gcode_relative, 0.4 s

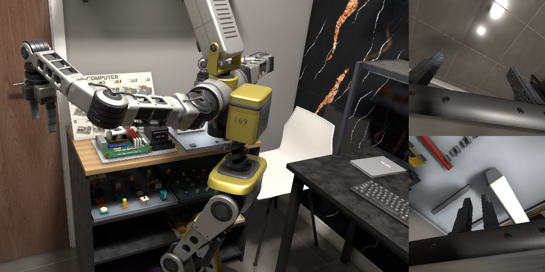R 316 -478 140, 1 1 -100, -47 88 0, 17. L 432 444 332, 0 0 -100, -92 38 0, 110. Base. Camera -400 1227 798, 34 -84 -41, -91 -40 7

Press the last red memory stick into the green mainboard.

T1 G91 G1 X-38.0 Y-77.8 Z-33.0 A-0.1 B-0.1 C15.0 S20.0
